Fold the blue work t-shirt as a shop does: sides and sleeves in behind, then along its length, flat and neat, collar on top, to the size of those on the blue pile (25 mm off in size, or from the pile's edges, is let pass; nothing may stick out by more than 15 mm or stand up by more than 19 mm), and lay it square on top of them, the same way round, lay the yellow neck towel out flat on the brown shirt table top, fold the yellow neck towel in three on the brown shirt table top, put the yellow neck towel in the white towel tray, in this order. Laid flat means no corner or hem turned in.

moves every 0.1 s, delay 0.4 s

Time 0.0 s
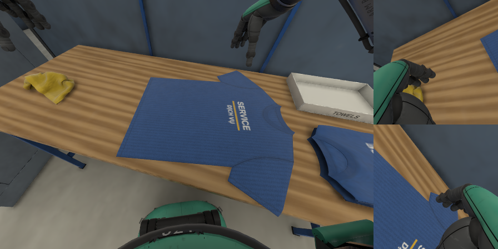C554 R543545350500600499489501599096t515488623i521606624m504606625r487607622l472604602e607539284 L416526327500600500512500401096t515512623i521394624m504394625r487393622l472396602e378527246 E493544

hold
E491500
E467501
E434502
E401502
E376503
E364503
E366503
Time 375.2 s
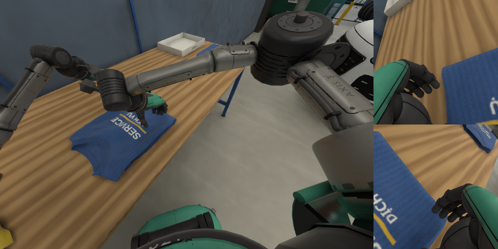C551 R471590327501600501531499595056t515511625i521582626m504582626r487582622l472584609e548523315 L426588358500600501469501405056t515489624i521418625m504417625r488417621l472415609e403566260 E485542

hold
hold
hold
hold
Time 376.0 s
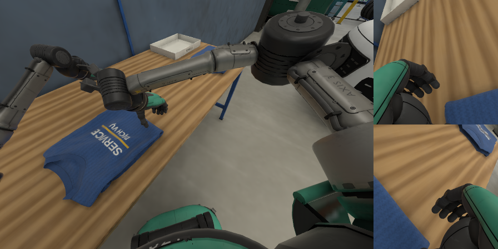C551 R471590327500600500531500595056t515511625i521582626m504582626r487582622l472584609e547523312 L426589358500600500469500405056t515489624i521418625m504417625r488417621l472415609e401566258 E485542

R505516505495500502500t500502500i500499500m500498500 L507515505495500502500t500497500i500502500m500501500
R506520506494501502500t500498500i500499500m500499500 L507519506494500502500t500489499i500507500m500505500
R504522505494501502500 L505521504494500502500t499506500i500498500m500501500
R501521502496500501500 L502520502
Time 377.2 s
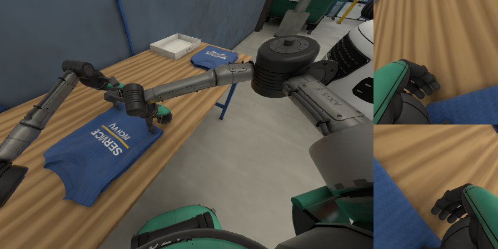C552 R474607329497599489531512594050t515514624i521580626m504579626r488580622l472582609e550532312 L429605360497599489469489406050t515486624i521421625m504420625r488420621l472418609e408568262 E485542

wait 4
R500503500 L500503499
R500506500 L500507499
R500508499 L500508500
R500508499 L500507500
L500505500
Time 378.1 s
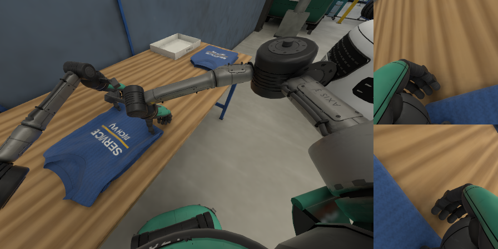C552 R473607329497599489531512594050t515514624i521580626m504579626r488580622l472582609e550532312 L429606360497599489469489406050t515486624i521421625m504420625r488420621l472418609e408568262 E485542

Rm500501500 Lt501500501
hold
hold
R500504498499500500500t500505500i500495500m500495500r500495500l500494500 L499503498499500500500t501495500i500505500m500505500r500505500l500504500
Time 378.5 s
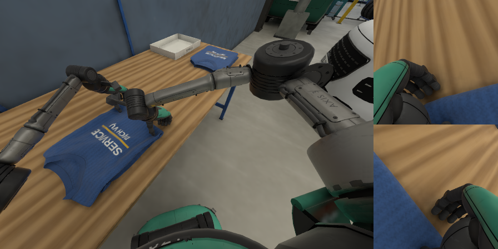C551 R473609329496599490531511594050t515514624i521579625m504579626r488580622l472582609e549533313 L429608361497599490469489405050t514486624i521421625m504420625r488420621l472418609e408569262 E485542

R500504497498500500500 L499503497498500501500
R499504496m500495500r500495500l500494500 L499503497t500495500m500505500r500505500l500504500
R499504496497500500500t501505500i500495500m500495500r500495500l500494500 L499503497498500501500t500495500i500504500m500505500r500505500l500505500
R499504496497500501500i500495500m500495500r500495500l500494500 L498503497498500500500i500504500m500505500r500505500
R499505496497500501500t501504500i500495500m500495500r500495500l500494500 L498503497497500500500t501495500i500504500m500505500r500505500l500505500
R499505495497500500500t500505500i500494500m500495500r500495500l501495500 L498503496497500501500t501495500i500504500m500505500r500505500l500505500
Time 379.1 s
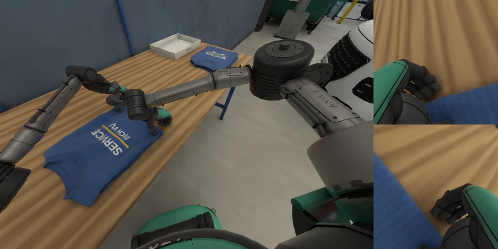C551 R473609329496599489531512594045t515516624i521578626m504575625r488576622l472576609e549533313 L429608360496599488469488406043t515483625i521424625m504425625r488424622l472421609e408569262 E485542

R499505495496499500500t500505500m500495500r500495500l501495500 L499503496497500501500t501495500i500504500m500505500r500505500l500505500
R499505495495499501500t500505500i500494500m500495500r500495500l500495500 L498503497497500501500t501495500i500504500m500505500r500505500l500505500
R499505496495500501500t500505500i500494500m500495500r500495500l500495500 L498503497496500501500t501495500i500504500m500505500r500505500l500505500
R499505496495500501500t500505500m500495500r500495500l500495500 L499503497495500502500t500495500i500504500m500505500r500505500l500506500
